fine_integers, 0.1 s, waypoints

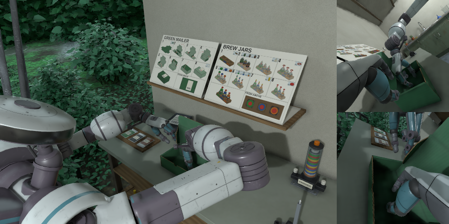R 794 -1 26, -8 -8 -99, 65 75 -11, 24, tips 21 27 153, 22 87 154, 9 55 93. L 821 130 126, 20 -55 -81, -4 82 -57, 23, tips 21 -27 153, 22 -87 154, 9 -54 93. Camera -79 -652 918, 67 58 -46, 63 -77 -7
79446,-70,2646,-10846,-28995,1640,2362,2113,2664,15292,2236,8654,15430,900,5479,9253,82095,12951,12623,-1498,28297,-8749,2313,2133,-2702,15289,2237,-8714,15427,895,-5395,9272

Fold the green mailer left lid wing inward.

79208,-388,1109,-10772,-28931,1932,2864,2127,2745,15300,2042,9652,15540,898,5391,9164,80524,13153,12690,-1131,28675,-7979,2517,2149,-2757,15310,2178,-9069,15444,801,-5471,9314
